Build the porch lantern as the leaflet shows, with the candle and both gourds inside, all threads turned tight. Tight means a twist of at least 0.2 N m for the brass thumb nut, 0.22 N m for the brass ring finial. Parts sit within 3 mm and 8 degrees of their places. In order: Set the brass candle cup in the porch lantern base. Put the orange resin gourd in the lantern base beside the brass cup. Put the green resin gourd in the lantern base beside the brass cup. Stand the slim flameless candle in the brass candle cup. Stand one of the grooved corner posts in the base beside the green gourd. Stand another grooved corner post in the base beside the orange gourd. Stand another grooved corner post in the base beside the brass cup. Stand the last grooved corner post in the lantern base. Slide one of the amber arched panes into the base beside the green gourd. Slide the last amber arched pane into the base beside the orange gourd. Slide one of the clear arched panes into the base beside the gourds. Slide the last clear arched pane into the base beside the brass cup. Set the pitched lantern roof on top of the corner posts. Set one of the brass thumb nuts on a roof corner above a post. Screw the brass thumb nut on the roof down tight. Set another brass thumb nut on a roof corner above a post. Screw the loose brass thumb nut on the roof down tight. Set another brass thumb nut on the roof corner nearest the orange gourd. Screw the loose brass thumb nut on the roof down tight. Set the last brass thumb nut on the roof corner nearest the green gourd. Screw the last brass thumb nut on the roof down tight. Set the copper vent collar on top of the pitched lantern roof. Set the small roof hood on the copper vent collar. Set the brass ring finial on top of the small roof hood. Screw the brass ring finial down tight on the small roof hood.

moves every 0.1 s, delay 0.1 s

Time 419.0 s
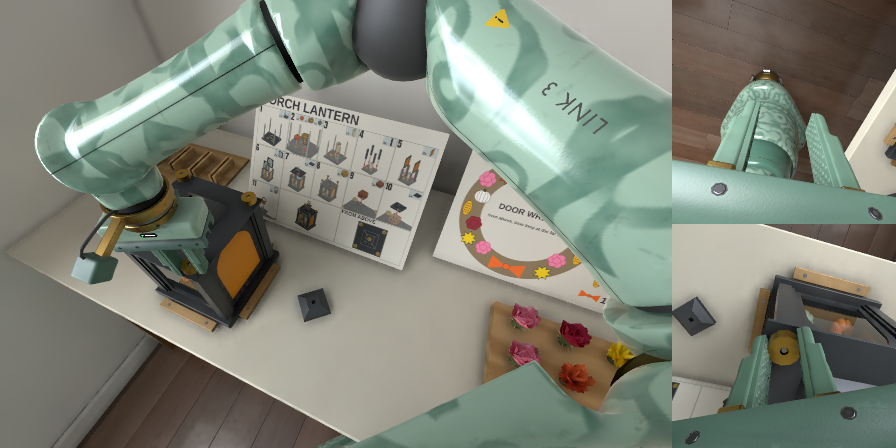C551 R448599301500600500400500498023e515517306 L395599246500600500533500594040e371537178 E480551

R500498499500519500500
R500498499500517501500
R500498499500512501500
R500498499500509500500
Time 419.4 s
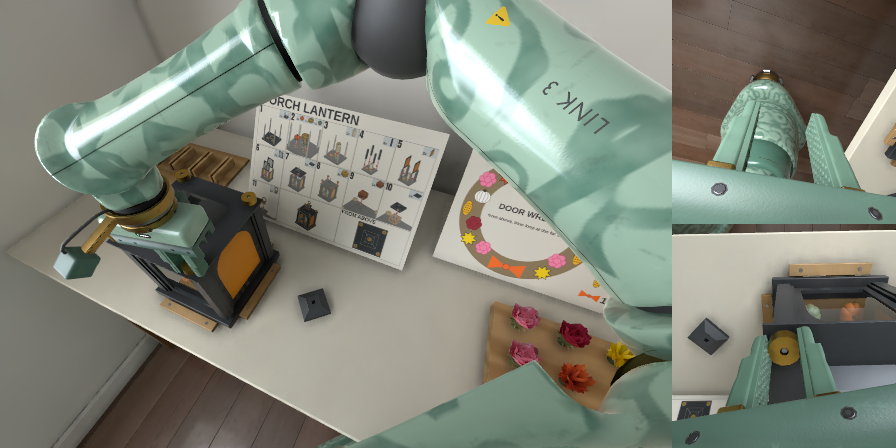C551 R448599301500600500403500523023e515517306 L395600246500600500533500594040e371538178 E480551

R500499499500498500500
hold
hold
hold
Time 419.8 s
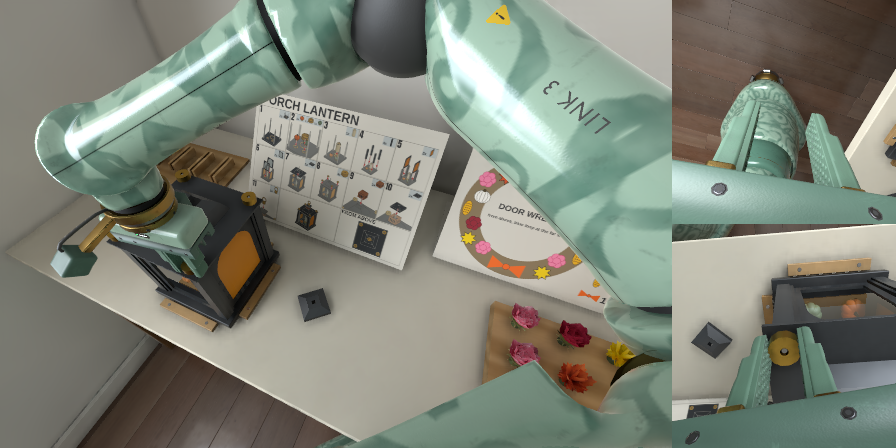C551 R448599301500600500403500526023e515517306 L395600246500600500533500594040e371538178 E480551

hold
R501499500500499500517
hold
hold
R500500500
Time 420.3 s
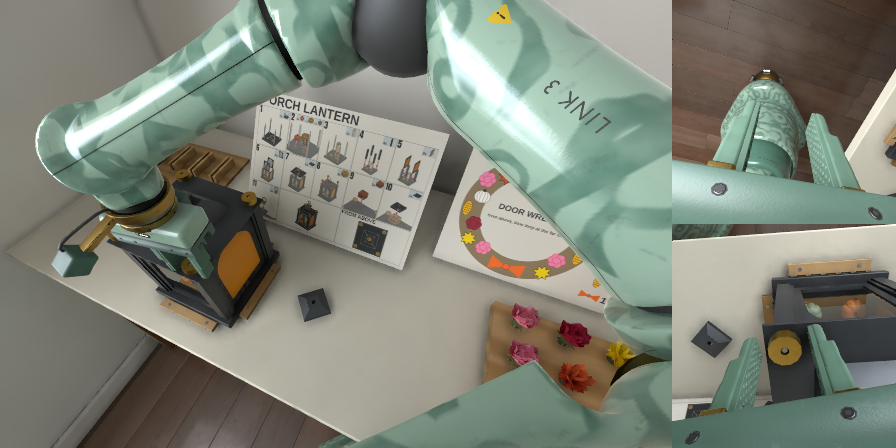C551 R448599301500600500403500525040e515517306 L395600246500600500533500594040e371538178 E480551

R500498500
R500491499
R503484499500499500506
R510478500500498500500
R521478502500496500517
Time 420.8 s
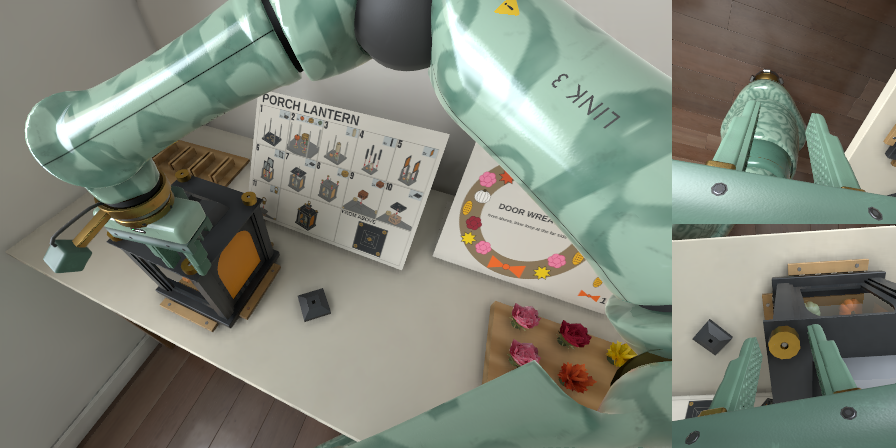C551 R448596301500600500403500524042e516515306 L395600246500600500533500594040e372538178 E480551

R535484503500493500500
R547492503500490500504
R555499504500488500500
R558502504500488499500
